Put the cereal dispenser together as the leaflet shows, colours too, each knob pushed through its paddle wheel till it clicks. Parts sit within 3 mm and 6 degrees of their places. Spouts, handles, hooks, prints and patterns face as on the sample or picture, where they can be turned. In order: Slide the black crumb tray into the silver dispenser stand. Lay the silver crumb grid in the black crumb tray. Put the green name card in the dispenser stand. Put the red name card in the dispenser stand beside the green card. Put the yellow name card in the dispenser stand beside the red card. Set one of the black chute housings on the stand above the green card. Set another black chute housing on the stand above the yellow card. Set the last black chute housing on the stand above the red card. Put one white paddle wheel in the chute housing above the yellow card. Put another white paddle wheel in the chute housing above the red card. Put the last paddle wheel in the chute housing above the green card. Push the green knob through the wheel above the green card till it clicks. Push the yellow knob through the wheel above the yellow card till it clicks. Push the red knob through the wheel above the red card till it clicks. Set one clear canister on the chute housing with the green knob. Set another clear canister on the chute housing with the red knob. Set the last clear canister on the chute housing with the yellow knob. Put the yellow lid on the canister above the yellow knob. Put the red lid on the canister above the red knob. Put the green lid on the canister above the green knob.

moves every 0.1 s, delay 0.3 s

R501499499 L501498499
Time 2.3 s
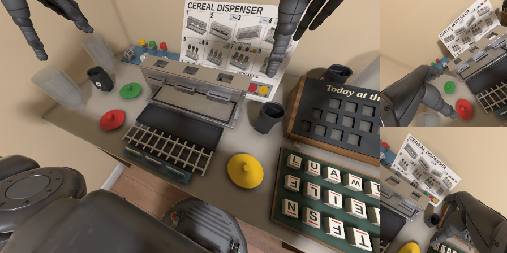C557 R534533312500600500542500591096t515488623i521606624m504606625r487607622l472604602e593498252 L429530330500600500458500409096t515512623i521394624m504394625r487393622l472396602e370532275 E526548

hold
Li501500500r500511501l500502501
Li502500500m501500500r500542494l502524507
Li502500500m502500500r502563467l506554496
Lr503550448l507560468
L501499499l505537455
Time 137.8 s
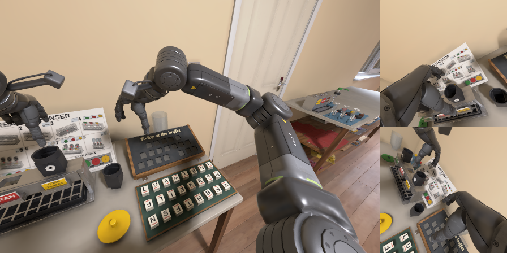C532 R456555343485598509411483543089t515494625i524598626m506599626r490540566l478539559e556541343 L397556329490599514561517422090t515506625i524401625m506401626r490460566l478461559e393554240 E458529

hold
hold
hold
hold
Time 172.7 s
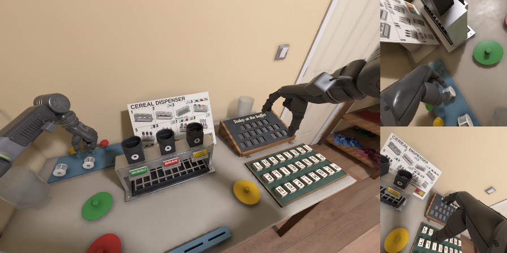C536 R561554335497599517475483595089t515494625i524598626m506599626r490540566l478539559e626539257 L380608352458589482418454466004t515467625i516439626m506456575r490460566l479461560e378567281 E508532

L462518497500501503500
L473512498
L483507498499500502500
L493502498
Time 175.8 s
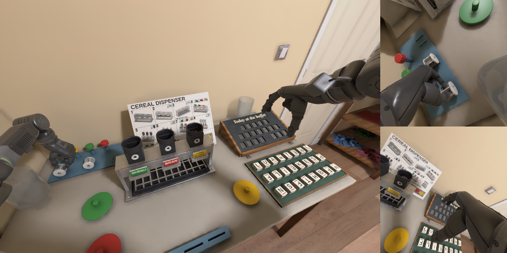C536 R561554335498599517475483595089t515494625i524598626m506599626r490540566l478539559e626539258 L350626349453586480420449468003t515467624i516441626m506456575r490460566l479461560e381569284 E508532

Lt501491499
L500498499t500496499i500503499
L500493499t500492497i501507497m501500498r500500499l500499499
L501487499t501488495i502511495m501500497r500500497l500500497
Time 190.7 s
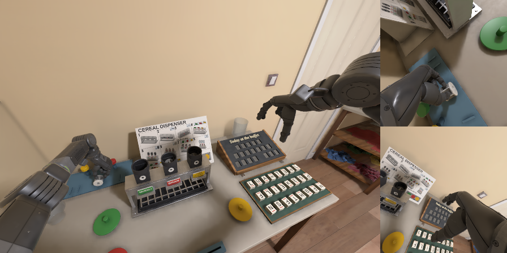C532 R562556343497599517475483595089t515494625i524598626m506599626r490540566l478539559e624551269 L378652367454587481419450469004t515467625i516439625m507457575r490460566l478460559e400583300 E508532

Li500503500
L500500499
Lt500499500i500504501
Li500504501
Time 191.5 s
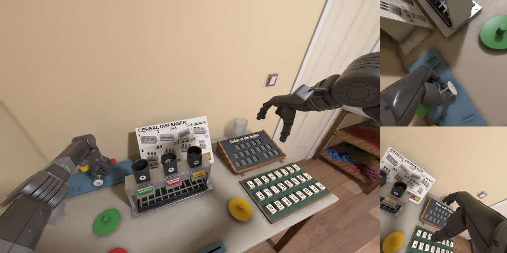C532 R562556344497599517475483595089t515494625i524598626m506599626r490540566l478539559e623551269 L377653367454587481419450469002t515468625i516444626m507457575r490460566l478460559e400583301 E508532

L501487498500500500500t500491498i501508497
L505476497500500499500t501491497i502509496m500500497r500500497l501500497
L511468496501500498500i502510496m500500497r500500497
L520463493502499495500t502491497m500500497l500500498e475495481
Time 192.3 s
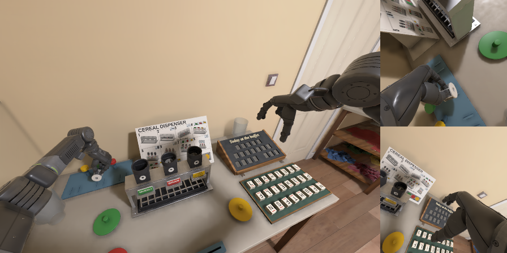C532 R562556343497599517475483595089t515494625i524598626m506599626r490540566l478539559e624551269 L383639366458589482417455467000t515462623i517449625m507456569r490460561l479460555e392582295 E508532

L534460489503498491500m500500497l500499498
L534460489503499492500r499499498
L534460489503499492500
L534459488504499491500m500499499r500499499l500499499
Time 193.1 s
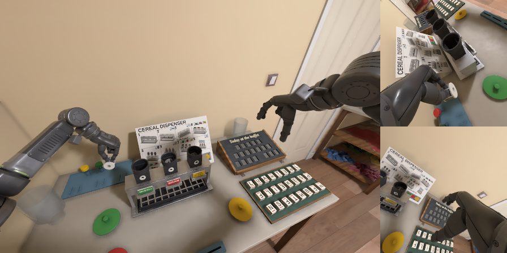C532 R562556344497599517475483595089t515494625i524598626m506599626r490540566l478539559e623551269 L413606357481598493411480460000t515462623i517449625m507456563r490458556l478458551e381578284 E508532

L536463488504499491500e500494502
L539475487505498490500
L542489485505498490500
L539504486504499490500
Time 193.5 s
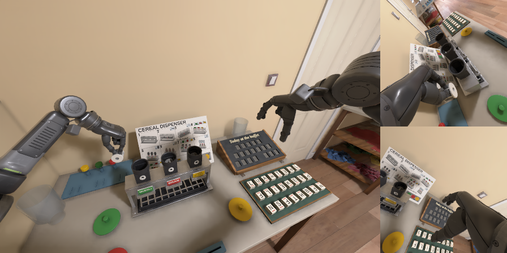C532 R562556344497599517475483595089t515494625i524598626m506599626r490540566l478539559e623551269 L428591353493600498410492458000t515462623i517449625m507455563r490458556l478458551e381576285 E508532

L532512489503499492500
L519516493502499495500
L508513497
L501507499
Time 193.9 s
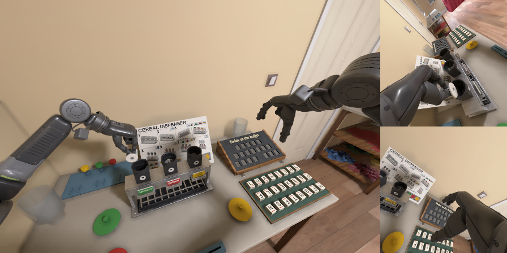C532 R562556344497599517475483595089t515494625i524598626m506599626r490540566l478539559e623551269 L444591349505600504410506456000t515462623i517449625m507455563r490458556l478458551e380580283 E508532

hold
hold
hold
hold
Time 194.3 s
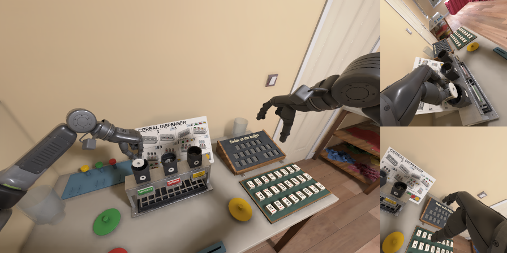C532 R562556344497599517475483595089t515494625i524598626m506599626r490540566l478539559e623551269 L446595348507600505411508456000t515462623i517449625m507455563r490458556l478458551e380582281 E508532

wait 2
L502500499500498502500
L503502499499497503500
L503504499499497503500
L502505499
L501507499
L500509499
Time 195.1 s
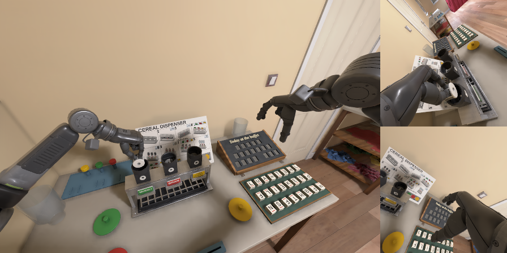C532 R562556344497599517475483595089t515494625i524598626m506599626r490540566l478539559e623551269 L446595349504600504412506453000t515462623i517449625m507455563r490458556l478458551e380582282 E508532

L500510499
L500510499
L500511499
L500511499t503491497r499499500
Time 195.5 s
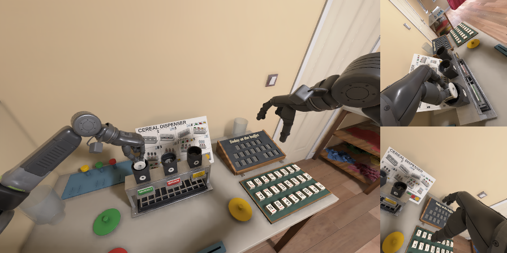C532 R562556344497599517475483595089t515494625i524598626m506599626r490540566l478539559e623551269 L446600349503600504412505453000t515462623i517449625m507455563r490458556l478458551e380583281 E508532

L500512499
L500512499
L500513499
L500513498
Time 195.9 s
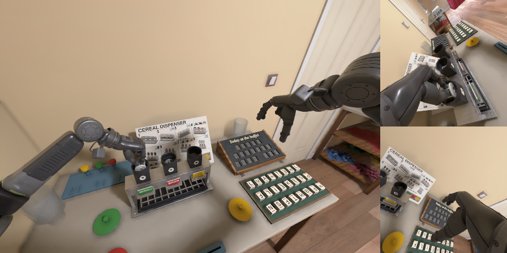C532 R562556344497599517475483595089t515494625i524598626m506599626r490540566l478539559e623551269 L446605349503600504412505453000t516462623i517449625m507455563r490457556l478458551e380584279 E508532

L500511499
L500509499
L501505499
hold
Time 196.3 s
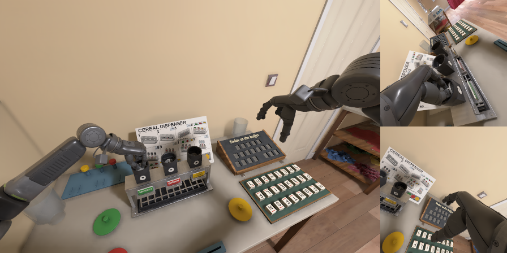C532 R562556344497599517475483595089t515494625i524598626m506599626r490540566l478539559e623551269 L446610348503600504412505453000t516462623i517449625m507455563r490457556l478458551e380586278 E508532

hold
hold
L500500499t501496499i500505498
Lt499500500i500501500
L500500499t500501500i500499500
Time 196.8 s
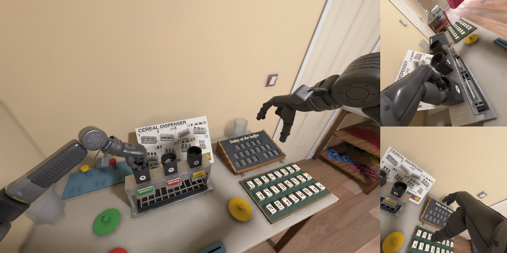C532 R562556344497599517475483595089t515494625i524598626m506599626r490540566l478539559e623551269 L446612349503600504412505453000t516462623i517449625m507455563r490457556l478458551e380587277 E508532

L500499499t500502500i500499500
L500495499t501502500i500498500
L500490499t501503500i500497500
L500481499
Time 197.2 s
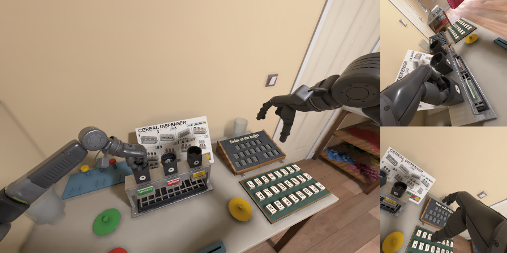C532 R562556344497599517475483595089t515494625i524598626m506599626r490540566l478539559e623551269 L446612349503600504412505453000t515464624i517447625m507455563r490457556l478458551e380587277 E508532

L500475499t500502500i500495500m500500502r500501502l500501501
L500472499t499500500i499495500m500501505r500501504l501502505
L501472499m500501504l500501503
L501478499m500501507r500501506l501502503
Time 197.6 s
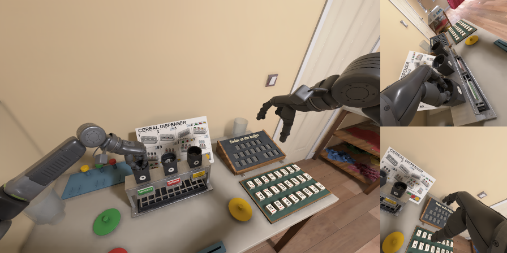C532 R562556344497599517475483595089t515494625i524598626m506599626r490540566l478539559e623551269 L446607349503600504412505453001t516466624i517445625m507455563r490457556l478458551e380586278 E508532

L500485499l501502503
L500492499t500501500m500500505r500501505
Lr500500502
Lr500500502l500500502
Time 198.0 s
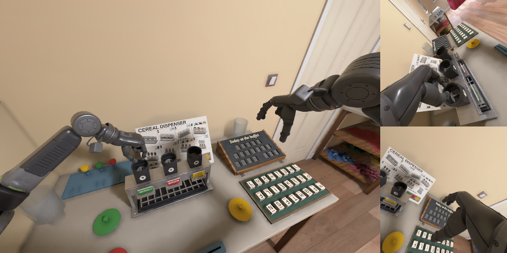C532 R562556344497599517475483595089t515494625i524598626m506599626r490540566l478539559e623551269 L446598349503600504412505453003t515466624i516440625m507457570r490459562l478461555e380583281 E508532

Lm499500501
hold
Lt500501501i499497501m500500501
Lt499510503i500486503m500499512
Lt499526503i500473502m499489532
Lt500537499i504464499m498461546
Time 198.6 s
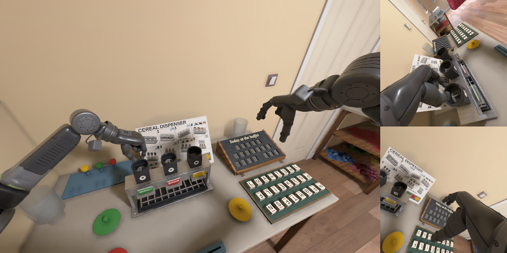C532 R562556344497599517475483595089t515494625i524598626m506599626r490540566l478539559e623551269 L446597349503600504412505453004t515468624i516439625m506457574r490459566l478462559e381582282 E508532

L500499499t501534496i507470496m499442536
Li507482496m501451516l501499501
Lm502473502
hold
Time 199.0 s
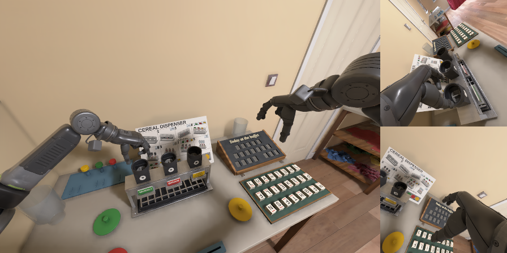C532 R562556344497599517475483595089t515494625i524598626m506599626r490540566l478539559e623551269 L446597349503600504412505453077t515503625i519401626m504421623r490459566l478462559e381582282 E508532

hold
Lm500499500 B501498500
B506490499
B513478497
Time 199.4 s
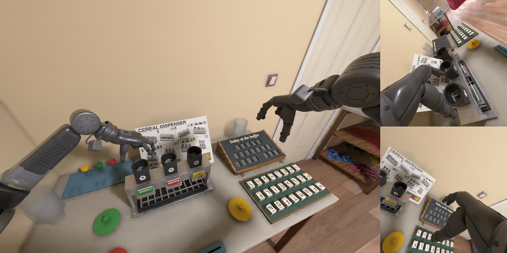C532 R562556344497599517475483595089t515494625i524598626m506599626r490540566l478539559e623551269 L446597349503600504412505453096t515512623i523399626m506394625r490459566l479461560e381582282 E508532

L505499501500500501500 B519467496
B521463496
B518469497
B511482498
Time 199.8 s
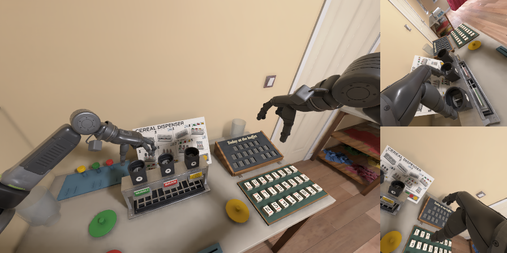C532 R563556344498598517475483595089t515494625i524598626m506599626r490540566l478539559e624551269 L448597349504600504412505453096t515512623i523399626m506394625r490459566l479461560e381582282 E508532

hold
hold
hold
hold
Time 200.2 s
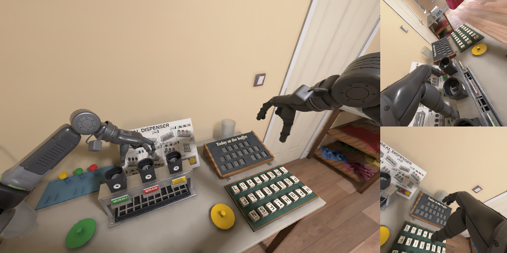C533 R561557343496599517476483595089t515494625i524598626m506599626r490540566l478539559e620551268 L445596348502600504412504453096t515512623i523398626m506394625r490459566l479461560e377582280 E508532

hold
hold
hold
hold
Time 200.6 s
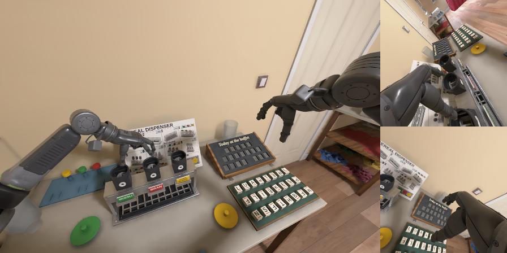C532 R562556344498598517475483595089t515494625i524598626m506599626r490540566l478539559e624551269 L447597349503600504412505453096t515512623i523398626m506394625r490459566l479461560e382582283 E508532

hold
hold
hold
hold
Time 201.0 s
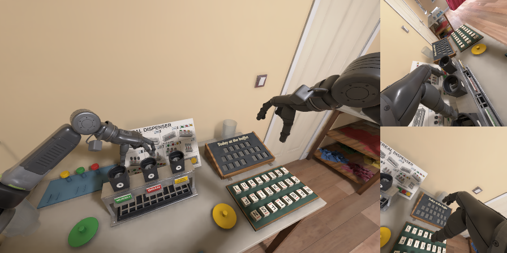C532 R562556344497599517475483595089t515494625i524598626m506599626r490540566l478539559e623551269 L446597349503600504412504453096t515512623i523398626m506394625r490459566l479461560e381582282 E508532

hold
hold
hold
hold
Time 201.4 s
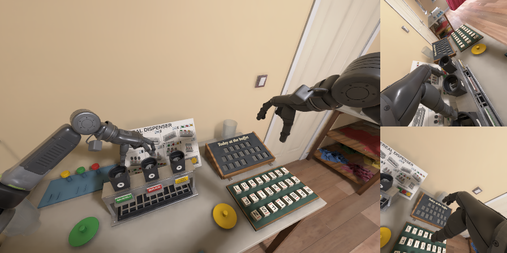C532 R562556344497599517475483595089t515494625i524598626m506599626r490540566l478539559e623551269 L446597349503600504412504453096t515512623i523398626m506394625r490459566l479461560e381582282 E508532

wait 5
L495499501500497500500t500493502i501499500m500502500
L488499504500494500500t500488502i501505500m500507500
L478499509500488500500t500484501i500509500m500512500
L469499513500483500500i500510499m500512500
L464500514499480500500t499491499i500509499m500512500
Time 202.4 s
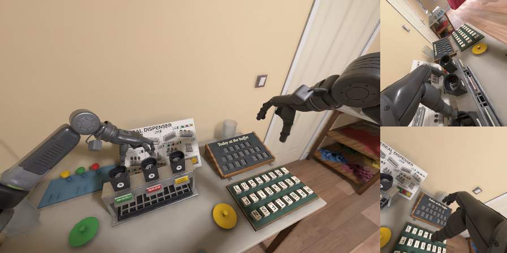C532 R562556344497599517475483595089t515494625i524598626m506599626r490540566l478539559e623551269 L445597349503600504413504450096t515509624i524398626m506395625r490459566l479461560e380582282 E508532

L463502514499480500500t499494500i500511500m500512500
L463504514500480500500t500493500i500506500m500510500
L464507513500480500500i500505500m500505500
L464510511500479500500t500496500l500500499
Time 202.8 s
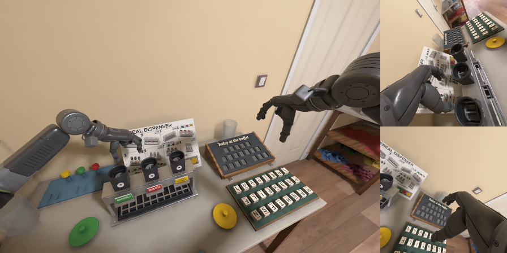C532 R562556344497599517475483595089t515494625i524598626m506599626r490540566l478539559e623551269 L433597354502600504427504432067t515493624i524412625m506411625r490459566l479461560e377580277 E508532

L465513510500479500500t501485499i500508500m500506499r500500498l500500498
L465515509500479500500t500498500i500502500m500502500r500501500l500500499
L465517509499480500500t500503500i500499500m501500500l500500501
L465518508499480500500m500498500r500500501
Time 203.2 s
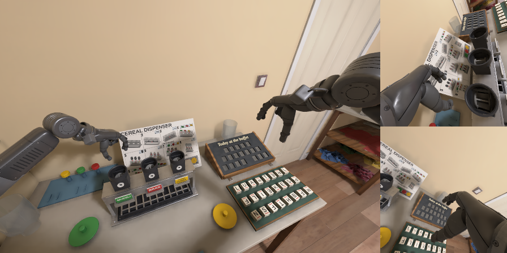C532 R562556344497599517475483595089t515494625i524598626m506599626r490540566l478539559e623551269 L416602360501600504453504412049t515484624i524420625m506419625r490459566l479461559e372577270 E508532

L466519508500479500500m500499500
L466520507500479501500
L466519508500480501500
L466519508499480500500
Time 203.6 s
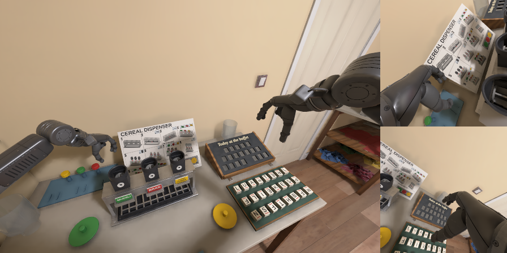C532 R562556344497599517475483595089t515494625i524598626m506599626r490540566l478539559e624551269 L403608363501600503477503403052t515486624i524419625m506420625r490460566l478461560e371576267 E508532

L466519508499480500500
L466520508500479500500
L466519508500479501500
L467519508500479500500
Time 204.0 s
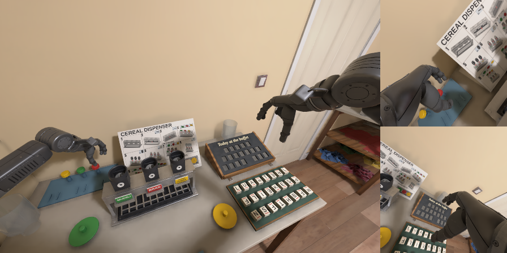C532 R562556344497598517475483595089t515494625i524598626m506599626r490540566l478539559e624551269 L389617367501600502505502400052t515487624i524419625m506419625r490460566l478461560e370577266 E508532

L466518508500480500500
L466519508499480500500
L466519508499479501500
L466519508499479501500
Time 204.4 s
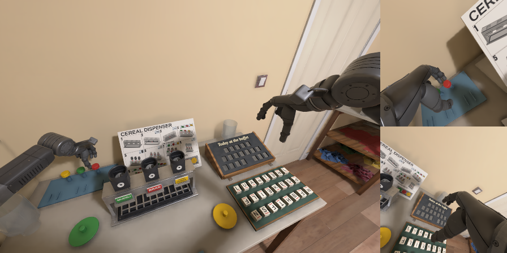C532 R562556344497598517475483595089t515494625i524598626m506599626r490540566l478539559e624551269 L373626371501600502537501407053t515487624i524419625m506419625r490460566l478461560e373582269 E508532

L466519508500480501500
L467518508500480501500
L469517508500481501500
L476512506500485500500
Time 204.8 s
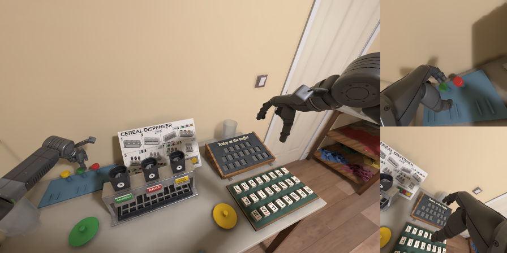C532 R562556344497599517475483595089t515494625i524598626m506599626r490540566l478539559e624551269 L360633374500600500560500420053t515487624i524419625m506419625r490460566l478461560e377585273 E508532

L485507503500490500500
L493502501
hold
hold
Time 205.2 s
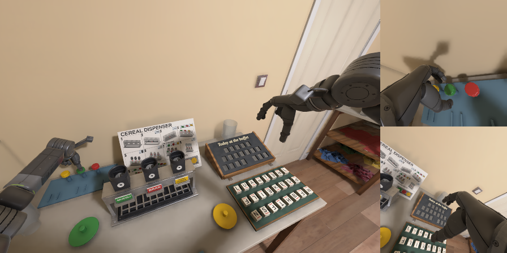C532 R562556344497599517475483595089t515494625i524598626m506599626r490540566l478539559e624551269 L349640376501600500577499436053t515487624i524419625m506419625r490460566l478461560e384588282 E508532

hold
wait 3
L501501499t500494500i500505500m500505500
L501505499
L501511500i500505500m500505500
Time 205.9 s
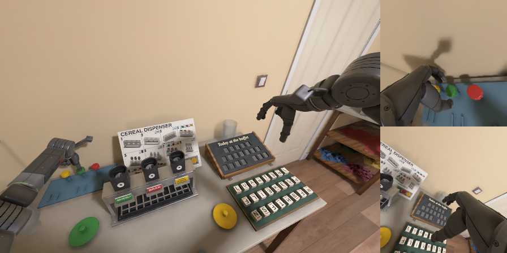C532 R562556344497599517475483595089t515494625i524598626m506599626r490540566l478539559e624551269 L347641377500600500578500438053t515487624i524419625m506419625r490460566l478461560e385588284 E508532

L501515500t500496500i500505500m500505500
L501514500t500496500i500505500m500505500
L500509499t500496500i500505500m500505500
L500503499t500496500i500505500m500505500
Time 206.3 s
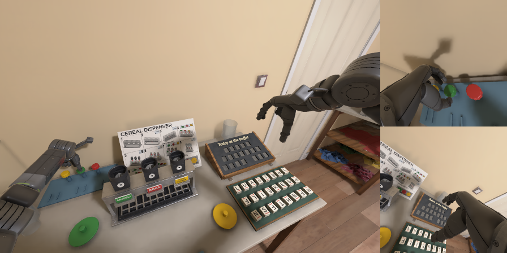C532 R562556344497599517475483595089t515494625i524598626m506599626r490540566l478539559e624551269 L347644377501600500578499438042t515481624i524424625m506425625r490460566l478461560e387589285 E508532

Lt500496500i500505500m500505500
Lt500496500i500505500m500505500
Lt500499500i500501500m500501500
Lt501487497i499505499m500504498r500500498l500500499
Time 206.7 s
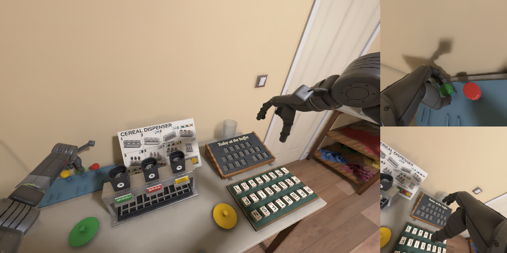C532 R562556344497599517475483595089t515494625i524598626m506599626r490540566l478539559e624551269 L347648377500600500578500438032t515477624i524430625m506431625r490460566l478461560e388590286 E508532

Lt502475493i499510497m500510496r500500497l501500497
Lt503468488i498515495m499514494r500500497
Lt502470489r500500497l501499497
Lt503470489i498516495m499516494r500500497
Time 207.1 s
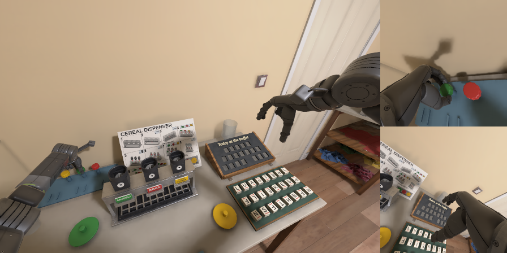C532 R562556344497599517475483595089t515494625i524598626m506599626r490540566l478539559e624551269 L347648377500600500578500438028t516476624i524433626m506432625r490460565l478461559e388590286 E508532

Li498517495r500500497l500500498
Lr500500497l500500498
L501495499
L501490499r500499497l500499498
